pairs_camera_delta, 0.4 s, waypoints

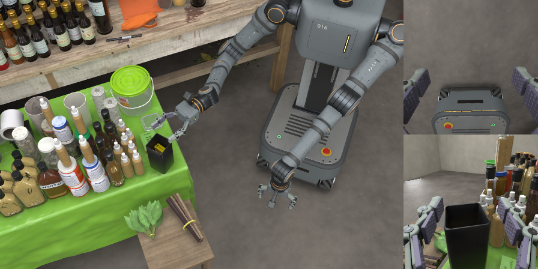R -136 -9 1592, -70 57 -42, -71 -54 44, 75. L 285 258 1750, 3 58 81, -92 -31 25, 106. Camera 2056, -3 -58 -81

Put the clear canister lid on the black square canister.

R: position x=-17 y=-26 z=+25 rotation rx=-2.5 ry=+25.4 rz=+5.7 | L: position x=+0 y=+0 z=+0 rotation rx=+0.1 ry=+0.1 rz=+0.0
